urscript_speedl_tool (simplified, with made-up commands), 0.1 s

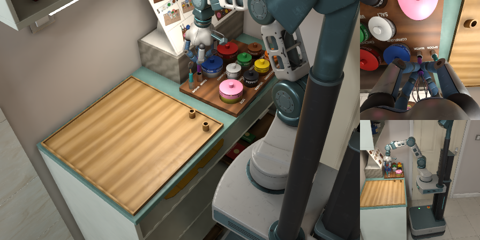R 4 891 1177, -11 99 8, -99 -11 -5, 7, tips 0 -13 155, 14 0 156, 0 13 156, -12 0 156. Base. Camera 1838, -5 72 70, 100 7 0

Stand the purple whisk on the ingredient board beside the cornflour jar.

speedl(in_tool([0.007, 0.010, 0.012, -0.01, 0.02, -0.17]), a=5)
rq_move(255)
set_thumb([0.000, 0.000, 0.000])
set_index([0.000, 0.000, 0.000])
set_middle([0.000, 0.000, 0.000])
set_ring([0.000, 0.000, 0.000])
set_base([0.000, 0.000, 0.00])
